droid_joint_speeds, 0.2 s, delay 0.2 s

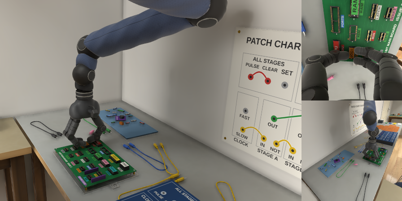R joints 77 45 -109 118 -69 -21 24, 562 -222 26, 0 0 -100, -73 69 0, 10, tips 0 -18 156, 15 15 158, -15 15 158. Torso joints 839. Camera -346 -635 507, 94 18 -30, 20 -98 4

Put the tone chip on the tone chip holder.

[0.02, 0.00, 0.01, 0.02, -0.03, 0.02, 0.02, 0.92, 0.000, -0.002, 0.006, 0.000, 0.008, 0.007, 0.000, 0.008, 0.007, 0.002]
